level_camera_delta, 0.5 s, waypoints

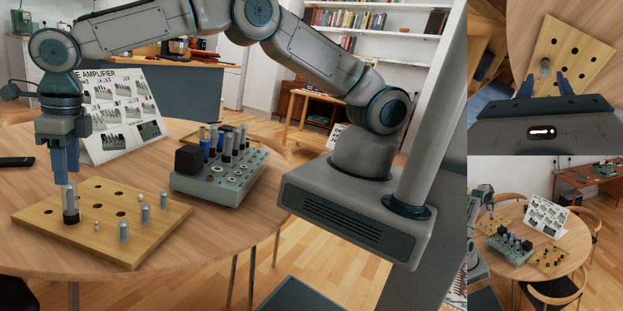R -291 268 509, 0 100 0, -13 0 99, 47. Base. Camera 1128, 5 35 93, 99 -13 0

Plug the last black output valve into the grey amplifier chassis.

R499556500500495500500 B500500500
